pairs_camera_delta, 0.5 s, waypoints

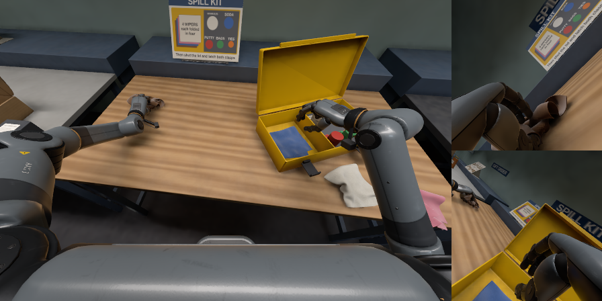R 277 -97 530, -20 22 95, -43 -89 12, 23, tips 17 27 123, 25 67 125, 6 66 124, -13 40 67. L -422 -240 810, -21 -18 96, 1 98 19, 28, tips 17 -24 123, 26 -69 124, 6 -69 124, -13 -41 67. Base. Head 0 55. Camera 560, 0 -57 -82

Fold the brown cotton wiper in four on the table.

R: grip=+1 thumb thumb_x=+0 thumb_y=-1 thumb_z=+1 index index_x=+0 index_y=+0 index_z=+0 middle middle_x=+0 middle_y=+0 middle_z=+0 ring ring_x=+0 ring_y=+0 ring_z=+0 | L: position x=+0 y=+0 z=+0 grip=-15 thumb thumb_x=+0 thumb_y=-7 thumb_z=+0 index index_x=+0 index_y=+8 index_z=+0 middle middle_x=+0 middle_y=+10 middle_z=+0 ring ring_x=+0 ring_y=+0 ring_z=+0 | base forward=+0 left=+0 turn_left=+0.0
